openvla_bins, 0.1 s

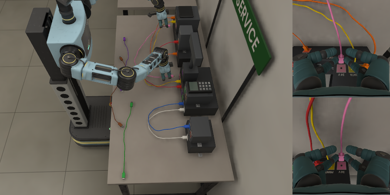R 136 -139 1535, 25 50 83, -3 -85 53, 17, tips 19 -17 109, 19 17 109, -19 14 130, -19 -13 129. L 126 -500 1651, 25 51 82, -2 -85 53, 17, tips 19 17 109, 19 -16 109, -19 -14 130, -19 14 129. Base. Camera 1270, 1 -53 -85

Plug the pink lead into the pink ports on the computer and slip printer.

134 128 129 128 127 128 40 128 128 128 128 128 128 128 128 128 128 128 128 134 128 128 128 128 128 39 128 128 128 128 128 128 128 128 128 128 128 128 128 128 128
